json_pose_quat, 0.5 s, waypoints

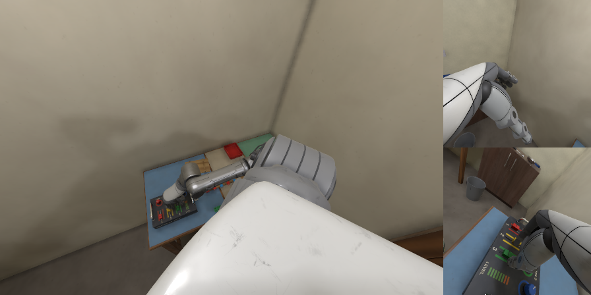R 439 -184 84, 1 2 -100, 58 82 2, 18, tips 14 26 135, 17 73 138, 7 47 79, -11 44 70. L 282 418 755, 50 -55 -67, -80 -60 -11, 104, tips 9 10 133, 25 -112 135, 7 -113 135, -11 -113 131. Base. Head -58 47. Camera 95 -66 822, 36 -57 -74, -84 -54 0
{"right": {"position": [0.439, -0.184, 0.084], "rotation": [0.003, 0.303, 0.953, 0.009], "gripper": 0.018, "thumb": [0.014, 0.026, 0.135], "index": [0.017, 0.073, 0.138], "middle": [0.007, 0.047, 0.079], "ring": [-0.011, 0.044, 0.070]}, "left": {"position": [0.282, 0.418, 0.755], "rotation": [0.137, 0.807, -0.429, 0.383], "gripper": 0.104, "thumb": [0.009, 0.010, 0.133], "index": [0.025, -0.112, 0.135], "middle": [0.007, -0.113, 0.135], "ring": [-0.011, -0.113, 0.131]}, "base": [0.000, 0.000, 0.000], "head": [-1.004, 0.828]}

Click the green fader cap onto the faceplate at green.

{"right": {"position": [0.470, -0.223, 0.151], "rotation": [0.004, 0.303, 0.953, 0.009], "gripper": 0.038, "thumb": [0.012, 0.013, 0.134], "index": [0.016, 0.088, 0.135], "middle": [0.007, 0.047, 0.080], "ring": [-0.011, 0.044, 0.071]}, "left": {"position": [0.281, 0.418, 0.755], "rotation": [0.136, 0.807, -0.429, 0.383]}, "base": [0.000, 0.000, -0.001]}
